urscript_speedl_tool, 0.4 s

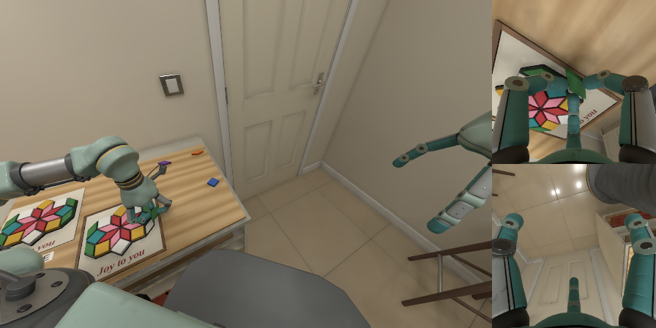R 338 226 171, 0 100 0, -96 0 27, 142, tips 0 -82 147, 71 41 147, -71 41 147. L -299 477 284, 0 100 0, 100 0 7, 22, tips 0 22 133, 15 -9 132, -15 -9 133. Base. Camera 524, 0 68 73, 100 0 0

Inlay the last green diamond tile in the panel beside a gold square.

speedl(in_tool([0.000, 0.000, 0.000, 0.00, 0.00, 0.00]), a=5) # right
rq_move(0) # right
set_thumb([0.000, 0.000, 0.000]) # right
set_index([0.000, 0.000, 0.000]) # right
set_middle([0.000, 0.000, 0.000]) # right
speedl(in_tool([-0.041, -0.032, 0.021, 0.00, 0.01, -0.05]), a=5) # left
rq_move(242) # left
set_thumb([0.000, 0.000, 0.000]) # left
set_index([0.000, 0.000, 0.000]) # left
set_middle([0.000, 0.000, 0.000]) # left
set_base([0.000, 0.000, 0.000])
